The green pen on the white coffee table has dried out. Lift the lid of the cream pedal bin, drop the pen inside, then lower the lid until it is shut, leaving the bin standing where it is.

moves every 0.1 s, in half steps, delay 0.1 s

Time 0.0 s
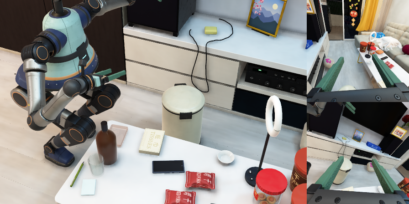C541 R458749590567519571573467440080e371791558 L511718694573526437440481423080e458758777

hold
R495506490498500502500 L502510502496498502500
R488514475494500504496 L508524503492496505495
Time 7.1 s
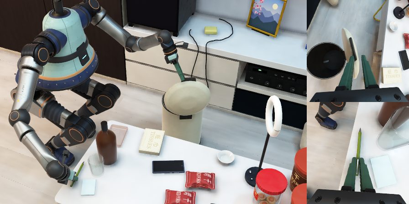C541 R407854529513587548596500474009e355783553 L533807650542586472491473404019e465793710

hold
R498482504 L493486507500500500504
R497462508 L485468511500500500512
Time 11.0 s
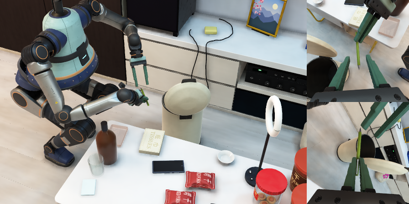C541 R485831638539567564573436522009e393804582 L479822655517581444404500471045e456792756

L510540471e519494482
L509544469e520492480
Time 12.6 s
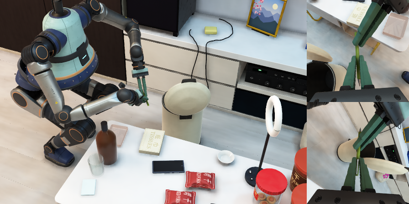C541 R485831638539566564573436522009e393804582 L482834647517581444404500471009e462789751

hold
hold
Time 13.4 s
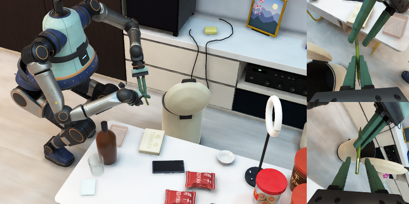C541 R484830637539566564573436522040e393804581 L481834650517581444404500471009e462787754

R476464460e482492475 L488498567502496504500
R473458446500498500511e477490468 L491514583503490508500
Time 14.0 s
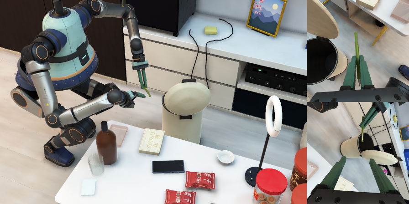C541 R475817617539566564573436522068e384799569 L483843676518585451411493455009e454776773

R472466436 L556556569511468511500
R478472450500498502504 L571552554511468509500
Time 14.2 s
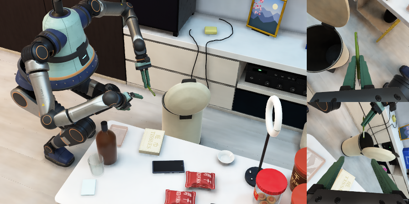C541 R472813610540566563573435522076e381796565 L489849684519588457417491444009e454775774

R485478461 L586548539510466505500
R490488477 L594538520510466503500
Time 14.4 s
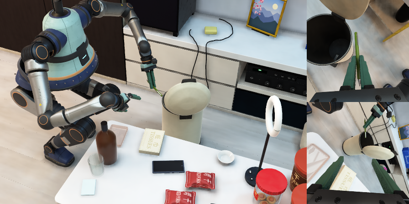C541 R470810606539567564573436523080e379794562 L498854689522590463425491434009e455777771

L601528505510466499500
L602518491508470497500
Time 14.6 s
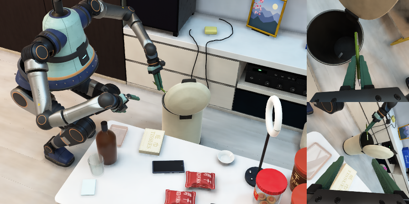C541 R469810604539567564573436523080e379794562 L509858689526592470435494425009e458781765

L601510481506472496500
L596514476506474496500
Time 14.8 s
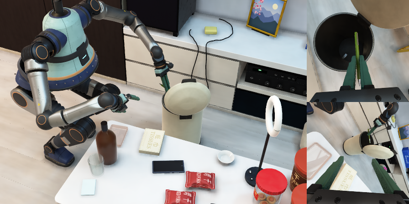C541 R469810604539567564573436523080e379794562 L520859688530592475443496418009e462784758

L584526475505478494500
L559544481503486494500
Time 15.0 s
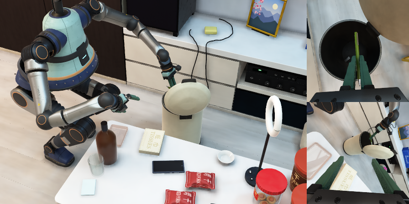C541 R469810604538567564573436523080e379794562 L530862685534592479450499413009e465787749

L529562489502494496500
L510572497
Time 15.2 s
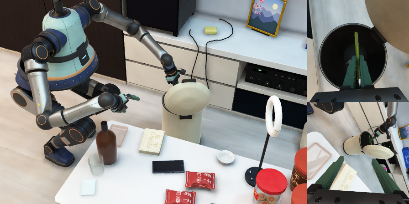C541 R469810604538567564573436523080e379794562 L534868684535592481452500412009e465790743

L500576500
L498564500
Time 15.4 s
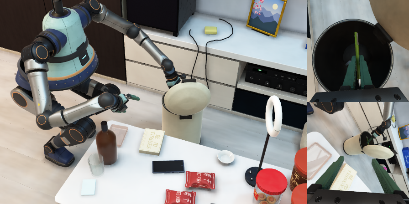C541 R469810604539567564573436523080e379794562 L534875684535591481452500412009e465791741

L498550498500498500500
L500532498500498500527
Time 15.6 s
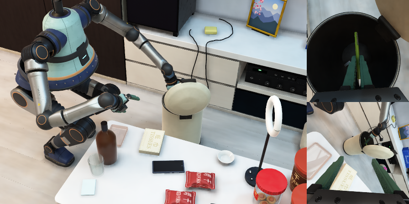C541 R469810604539567564573436523080e379794562 L534882684536591481453500412009e464794736

L500514500
hold
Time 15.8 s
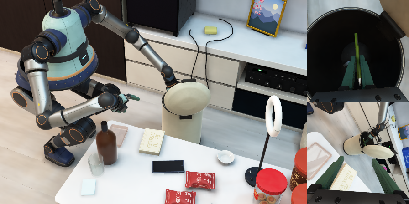C541 R469810604538567564573436523080e379794562 L534884684536591481453500412017e464795734

hold
hold
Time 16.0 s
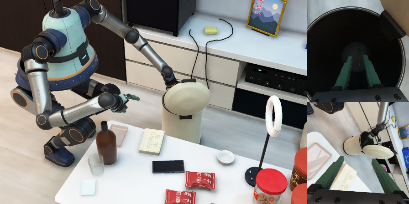C541 R469810604539567564573436523080e379794562 L534884684536591481453500412036e464795734

hold
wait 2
L500482500
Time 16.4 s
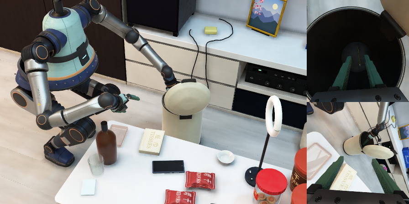C541 R469810604538567564573436523080e379794562 L534884684536591481453500412036e464795734

L500462500
L502440500
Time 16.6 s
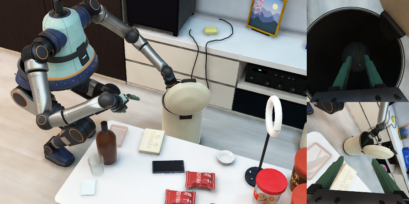C541 R469810604538567564573436523080e379794562 L534883684536591481453500412036e464794735

L500424498
L492414495498498500500
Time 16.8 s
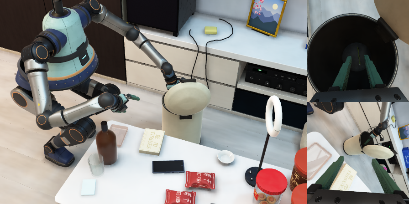C541 R469810604538567564573436523080e379794562 L534876684536591481453500412036e464792739

L481408490496496502500
L473406484494494503500
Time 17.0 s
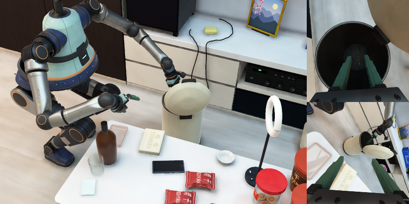C541 R469810604538567564573436523080e379794562 L532864683536591481454499411036e465788747

L466410479492492503500
L464410475492490505500
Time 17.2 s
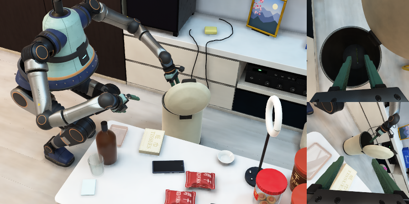C541 R469810604538567564573436523080e379794562 L530857682536591480456498410036e466786749

L468410475492488505500
L470410472492488505500
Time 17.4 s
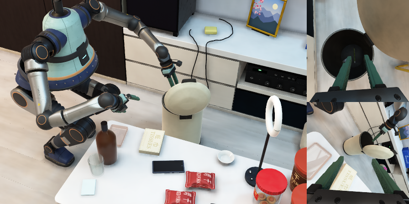C541 R469810604538567564573436523080e379794562 L525844678536591478460494408036e466783752

L471410470492490505500
L475410470492490503500
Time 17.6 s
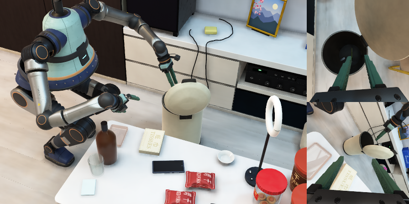C541 R469810604538567564573436523080e379794562 L522834675536591477465490407036e468781752

L481410467492488503500
L487412463492486505500
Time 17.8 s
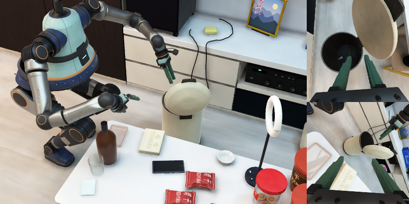C541 R469810604538567564573436523080e379794562 L519824672536590476469487406036e470779751

L492410458492486503500
L502412456492486503500e528486447
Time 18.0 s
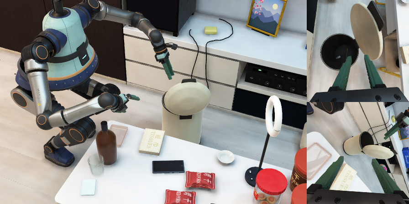C541 R469810604538567564573436523080e379794562 L518814668536590475474484405036e473777747

L512416453492484501500
L524430452492484501500
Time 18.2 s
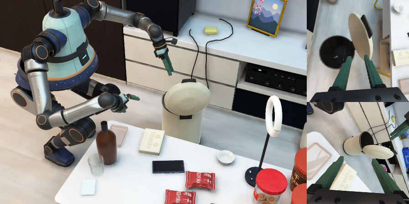C541 R469810604538567564573436523080e379794562 L519805663537589474480481404036e476775740

L532442453492484499500
L531462463494488499500
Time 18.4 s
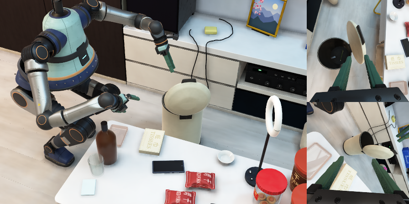C541 R469810604538567564573436523080e379794562 L522797658539588474486478404036e478772733

L524478474498492498500
L513490487
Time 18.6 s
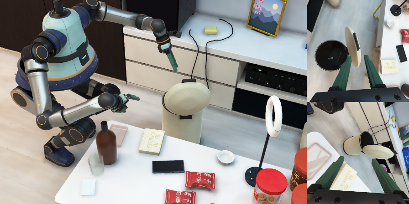C541 R469810604538567564573436523080e379794562 L524794655540588474489476403036e479771731

hold
L502500500498500500500
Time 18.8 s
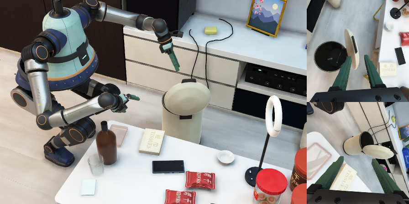C541 R469810604539567564573436523080e379794562 L526793653541588475491476403036e480770729

hold
L502504500500500500497
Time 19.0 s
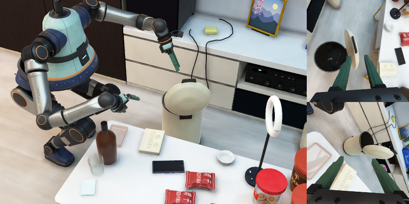C541 R469810604539567564573436523080e379794562 L526793653541587474491476403036e479770729

L510516499
L520532496500498500497
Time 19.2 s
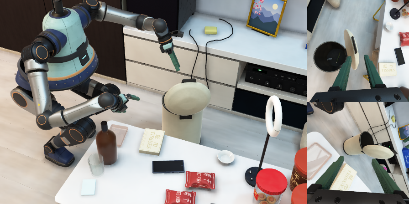C541 R469810604539567564573436523080e379794562 L527793653541587474491476403033e479771729

L529546491
L533552489502498500497
